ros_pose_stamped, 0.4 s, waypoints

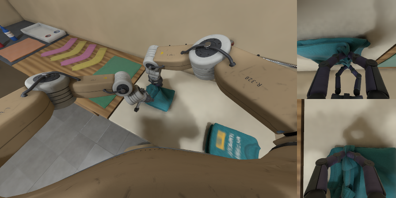R 540 -118 844, 35 -16 -92, -56 -82 -7, 1, tips 0 -10 144, 0 7 144. L 436 -50 844, 45 -31 -84, 56 83 0, 1, tips 0 11 144, 0 -7 144. Base. Head -7 57. Camera 90 -8 1380, 53 -7 -84, -12 -99 0
right_pose: {position: {x: 0.5400, y: -0.1179, z: 0.8444}, orientation: {x: 0.935, y: -0.296, z: 0.193, w: 0.024}}
right_gripper: {position: 0.0008}
right_thumb: {thumb_x: 0.0000, thumb_y: -0.0101, thumb_z: 0.1440}
right_index: {index_x: 0.0000, index_y: 0.0072, index_z: 0.1441}
left_pose: {position: {x: 0.4356, y: -0.0503, z: 0.8444}, orientation: {x: 0.283, y: 0.916, z: -0.084, w: 0.272}}
left_gripper: {position: 0.0009}
left_thumb: {thumb_x: 0.0000, thumb_y: 0.0106, thumb_z: 0.1442}
left_index: {index_x: 0.0000, index_y: -0.0069, index_z: 0.1435}
base: {forward: 0.0000, left: 0.0000, turn_left: 0.000}
head: {pan: -0.122, tilt: 1.002}

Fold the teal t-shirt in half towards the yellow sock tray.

right_pose: {position: {x: 0.5420, y: -0.1161, z: 0.8443}, orientation: {x: 0.934, y: -0.297, z: 0.196, w: 0.018}}
right_gripper: {position: 0.0000}
right_thumb: {thumb_x: 0.0000, thumb_y: 0.0119, thumb_z: 0.1319}
right_index: {index_x: 0.0000, index_y: -0.0234, index_z: 0.1249}
left_pose: {position: {x: 0.4370, y: -0.0492, z: 0.8445}, orientation: {x: 0.283, y: 0.916, z: -0.084, w: 0.273}}
left_gripper: {position: 0.0000}
left_thumb: {thumb_x: 0.0000, thumb_y: -0.0113, thumb_z: 0.1322}
left_index: {index_x: 0.0000, index_y: 0.0221, index_z: 0.1255}
base: {forward: 0.0001, left: 0.0001, turn_left: 0.000}
